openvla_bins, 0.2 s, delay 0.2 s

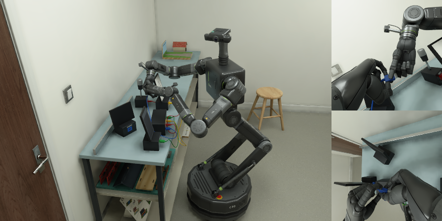R -107 -125 1991, 36 70 -62, -60 68 42, 2, tips 15 34 125, 16 58 126, 6 44 74, -10 40 66, -21 39 60. L -119 -111 1981, -46 44 77, 72 69 2, 6, tips 17 -32 107, 21 -60 109, 6 -45 62, -10 -44 55, -22 -42 51. Base. Camera 1078, -5 -88 -47

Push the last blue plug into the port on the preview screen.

128 128 128 128 128 128 0 130 142 120 131 114 120 128 128 127 128 128 126 128 128 126 128 128 128 128 128 128 0 128 128 128 128 128 128 128 128 128 128 128 128 128 128 128 128 128 128
